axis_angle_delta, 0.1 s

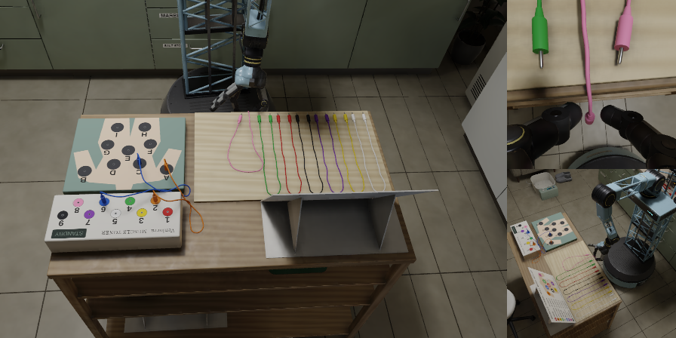R 551 25 762, 44 -15 -89, -26 -97 3, 20, tips 0 -23 176, 30 124 157, 0 20 178, -30 125 157. Base. Camera 1691 -246 1970, -58 16 -80, 19 98 6

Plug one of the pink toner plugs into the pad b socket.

position: 0.0 0.0 0.0; gripper: 1.0; thumb: 0.0 0.5 0.0; index: 0.0 0.0 0.0; middle: 0.0 -0.5 0.0; ring: 0.0 0.0 0.0
base: 0.0 0.0 0.0
